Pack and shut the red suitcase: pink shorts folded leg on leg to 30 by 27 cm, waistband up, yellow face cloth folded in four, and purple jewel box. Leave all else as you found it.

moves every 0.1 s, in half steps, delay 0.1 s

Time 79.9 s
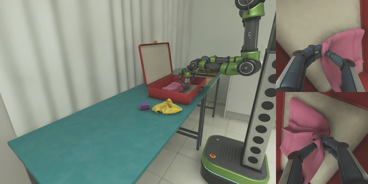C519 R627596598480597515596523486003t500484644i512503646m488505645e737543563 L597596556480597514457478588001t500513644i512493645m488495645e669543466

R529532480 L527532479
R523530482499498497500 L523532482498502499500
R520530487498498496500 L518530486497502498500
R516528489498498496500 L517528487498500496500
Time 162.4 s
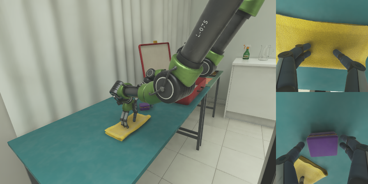C519 R508611489500600500598500519096t500443646i512556647m488556647e590534439 L485612434499600500559501581058t500538645i512463647m488463647e530533356

Lt500495500i500505500m500505500
L502504497t500495500i500505500m500505500
L502504497t500495500i500505500m500506500
Lt500495500i500505500
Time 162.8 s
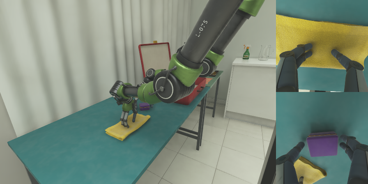C519 R508611489500600500598500519096t500443646i512556647m488556647e590534439 L485612434499600500559501581049t500533646i512467647m488467647e529533356

Lt500495500i500506500m500506500
Lt500495500m500506500
Lt500495500i500506500m500506500
Lt500495500i500506500m500506500
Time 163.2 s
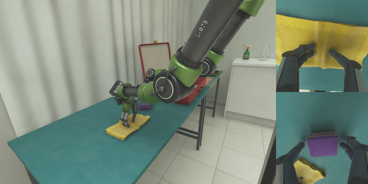C519 R508611489500600500598500519096t500443646i512556647m488556647e590534439 L485612434499600500559501581038t500527646i512473647m488473647e529533356

L502506497t500495500m500506500
Lt500495500i500505500m500506500
Lt500495500i500505500m500506500
Lt500495500i500505500m500506500
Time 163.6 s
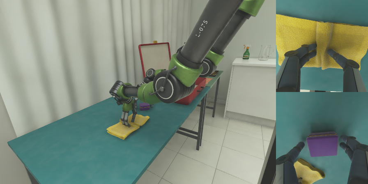C519 R508611489500600500598500519096t500443646i512556647m488556647e590534439 L485612434499600500559501581029t500523646i512477647m488478647e529533356

L502504497t500495500i500505500m500506500
Lt500494500i500505500m500506500
Lt500494500i500505500m500506500
Lt500494500i500505500m500506500
